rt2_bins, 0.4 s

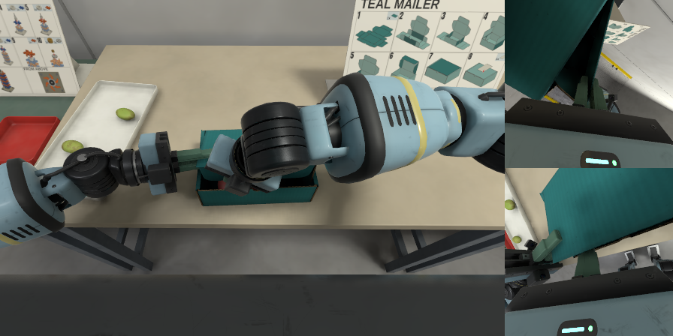R 419 43 898, 31 33 -89, -19 -90 -39, 0. L 461 84 907, 26 -96 -13, 41 -1 91, 7. Base. Camera 183 0 1298, 54 0 -84, 0 -100 0

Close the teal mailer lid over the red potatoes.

0 119 126 127 128 128 128 254 124 128 116 128 104 129 254 128 128 128
